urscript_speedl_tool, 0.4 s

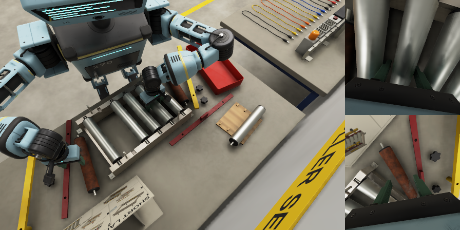R -356 787 220, 0 100 0, -98 -1 -19, 58. L -66 862 534, 0 100 0, -75 0 -66, 58. Base. Camera 1716, 3 87 49, 100 -3 0

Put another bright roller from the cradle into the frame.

speedl(in_tool([0.000, 0.000, 0.000, 0.00, 0.00, 0.00]), a=5) # right
rq_move(121) # right
speedl(in_tool([0.001, 0.001, -0.031, 0.00, 0.00, 0.00]), a=5) # left
rq_move(121) # left
set_base([0.000, 0.000, 0.000])
